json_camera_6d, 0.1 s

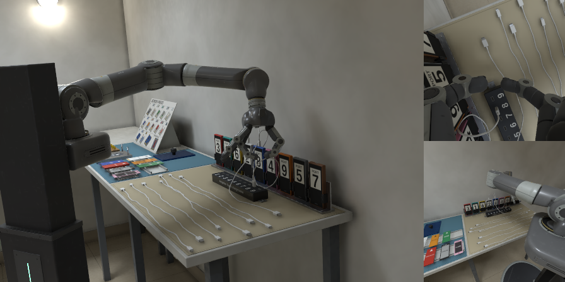R 166 58 1548, 6 98 -21, -100 6 -1, 19, tips 0 -22 158, 30 125 157, 0 20 160, -30 125 157. Base. Camera 537, -7 -98 -19
{"arm": {"position": [0.166, 0.058, 1.548], "rotation": [-0.006, -0.210, -0.978, -0.998, 0.056, -0.006], "gripper": 0.019, "thumb": [0.000, -0.022, 0.158], "index": [0.030, 0.125, 0.157], "middle": [0.000, 0.020, 0.160], "ring": [-0.030, 0.125, 0.157]}, "base": [0.000, 0.000, 0.000]}

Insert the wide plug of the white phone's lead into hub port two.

{"arm": {"position": [0.173, 0.083, 1.533], "rotation": [0.145, -0.341, -0.929, -0.982, 0.065, -0.177], "gripper": 0.019, "thumb": [0.000, -0.023, 0.158], "index": [0.030, 0.125, 0.157], "middle": [0.000, 0.020, 0.160], "ring": [-0.030, 0.124, 0.158]}, "base": [0.000, 0.000, 0.000]}
